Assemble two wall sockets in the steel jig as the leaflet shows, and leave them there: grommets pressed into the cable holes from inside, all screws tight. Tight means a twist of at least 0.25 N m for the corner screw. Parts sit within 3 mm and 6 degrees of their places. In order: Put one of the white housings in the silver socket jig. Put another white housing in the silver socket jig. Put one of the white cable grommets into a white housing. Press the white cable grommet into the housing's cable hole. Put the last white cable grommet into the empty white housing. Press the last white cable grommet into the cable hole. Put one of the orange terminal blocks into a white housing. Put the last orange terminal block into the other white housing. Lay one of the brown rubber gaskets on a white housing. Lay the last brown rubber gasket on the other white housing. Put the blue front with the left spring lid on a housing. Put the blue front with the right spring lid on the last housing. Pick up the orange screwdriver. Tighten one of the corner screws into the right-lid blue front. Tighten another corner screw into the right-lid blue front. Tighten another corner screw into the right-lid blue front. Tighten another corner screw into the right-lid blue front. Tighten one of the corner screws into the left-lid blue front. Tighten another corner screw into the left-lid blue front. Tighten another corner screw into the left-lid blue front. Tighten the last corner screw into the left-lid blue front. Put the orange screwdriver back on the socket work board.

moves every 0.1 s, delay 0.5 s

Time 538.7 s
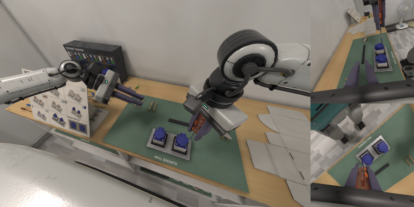C547 R536585292500600501470499595025e606525266 L488584331584555500487519403020e375545282

R500507500500561501500
R500507500500561501500
R500507500500562501500
R500507500500562501500
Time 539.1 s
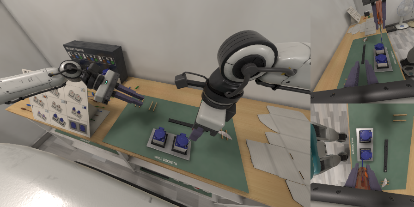C547 R536585292500600501557499582025e606522266 L488584331584555500487519403020e375545282

R500507500500562501500
R500507501500562501500e501492497
R500507501500557501500e500491497
R500507500500537501500
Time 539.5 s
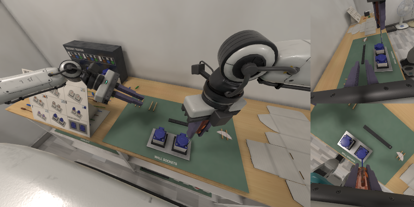C547 R536585292500600501600500507025e606519265 L488584331584555500487519403020e375545282

R501507500
hold
hold
R500503501499502500500
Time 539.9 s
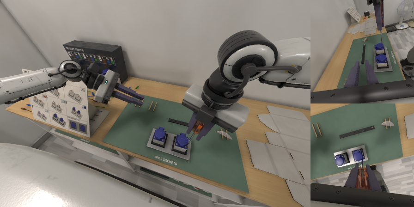C547 R535585292500600501567501426025e606515264 L488584331584555500487519403020e375545282

R499500502499498500500
R499499501499477500500
R500499500500453500500
R501500500500443500500
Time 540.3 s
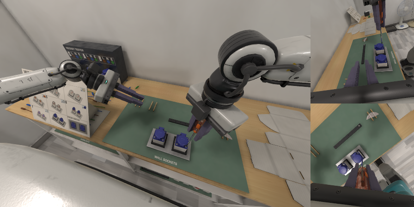C547 R535585292500600501542501409025e606513263 L488584331584555500487519403020e375545282

R500500500500441500500
R500500500501441500500
R500500500501440500500e501506501
R501500500500440500500
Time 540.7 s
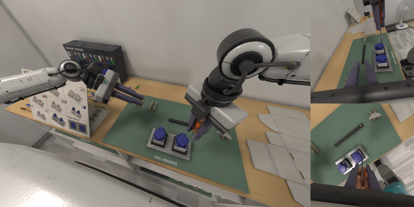C547 R535585292500600500554500416025e605514264 L488584331584555500487519403020e375545282

R501500500500441500500
R500500500500441500500
R500500500500441500500
R500500500500440500500
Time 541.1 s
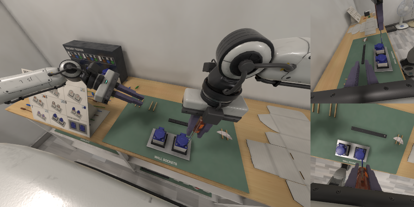C547 R535585292500600500599500488025e605519265 L488584331584555500487519403020e375545282

R500500500500440500500
R500500500500441500500e498505502
R500500500500441500500
R500500501500440500500
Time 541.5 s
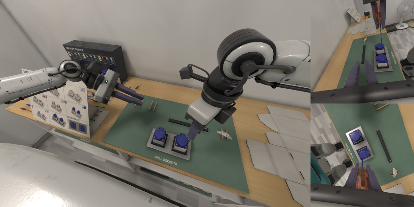C547 R535585292500600500571500570025e606523266 L488584331584555500487519403020e375545282

R500500501500440500500
R500500500500441500500
R499500500500441500500
R499499500500440499500e498501502
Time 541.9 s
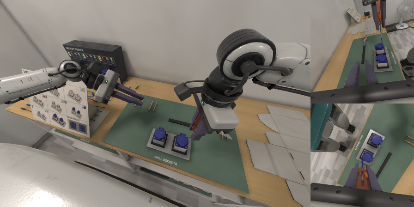C547 R535585292500600500489500599025e606526266 L488584331584555500487519403020e375545282

R500500500500440499500
R500500500500441500500
R500501500500445500500
R500503500500465500500
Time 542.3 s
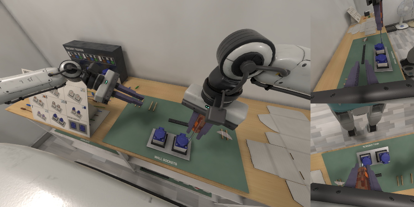C547 R535585292500600500415500553025e606530267 L488584331584555500487519403020e375545282

R499506499500492500500
R500506500500523500500
R500506500500547500500
R501507499500559501500
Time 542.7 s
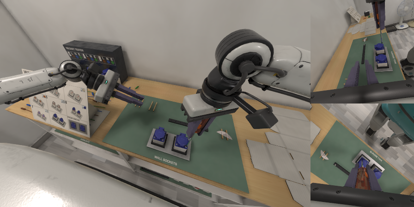C547 R535585292500600500406500467025e605532268 L488584331584555500487519403020e375545282

R501507499501561501500
R501507499501561501500e505496496
R501507499500562501500
R501507499500562501500
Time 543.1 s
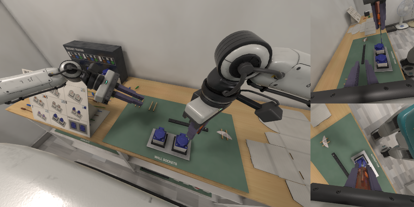C547 R535585293500600500412501452025e605533268 L488584331584555500487519403020e375545282

R501507500500562501500
R501507500500562502500
R501507500500562501500
R500507499500562501500
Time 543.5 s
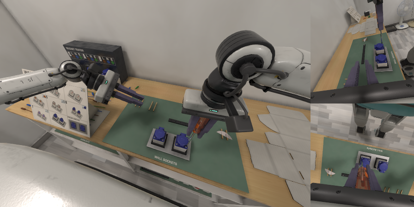C547 R535585292500600501407500536025e605530268 L488584331584555500487519403020e375545282

R500507499500562501500e503494497
R501507500500561501500
R500507500500561501500
R500507500500562501500
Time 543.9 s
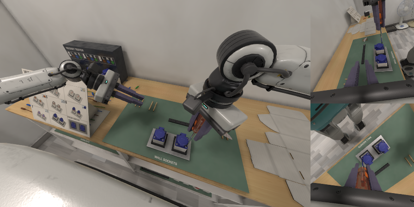C547 R536585292500600501471499596025e606528267 L488584331584555500487519403020e375545282

R500507500500562501500
R500507500500562501500
R500507500500562501500
R500507500500562501500e502493497
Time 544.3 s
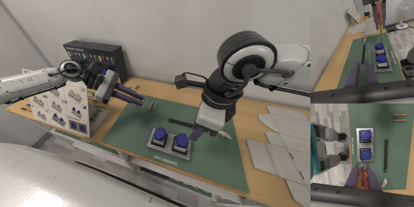C547 R536585292500600501556499583025e606525266 L488584331584555500487519403020e375545282

R500507500500562501500e501491497
R500507501500561501500
R500507501500557501500
R501507501500537501500
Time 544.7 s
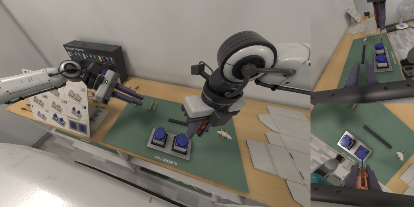C547 R535585292500600501600500507025e606523266 L488584331584555500487519403020e375545282

R501507500500515501500
hold
R500507500
hold
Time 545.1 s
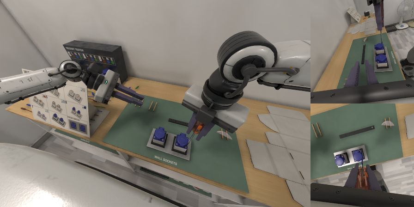C547 R535585292500600501568501426025e606519265 L488584331584555500487519403020e375545282

R500503501499501500500
R500500502499497500500
R500499501499477500500
R500499500500454500500
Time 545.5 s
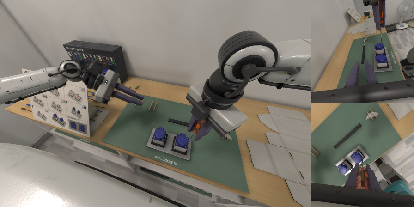C547 R535585292500600501541501409025e606518264 L488584331584555500487519403020e375545282

R500500500500443500500
R500500500500440500500
R500500500500440500500
R500500500501441500500e501507501
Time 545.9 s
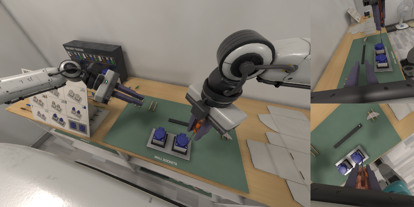C547 R535585292500600500547500412025e606518264 L488584331584555500487519403020e375545282

R500500500500441500500
R501500500500441500500
R500500500500441500500
R500500500500440500500
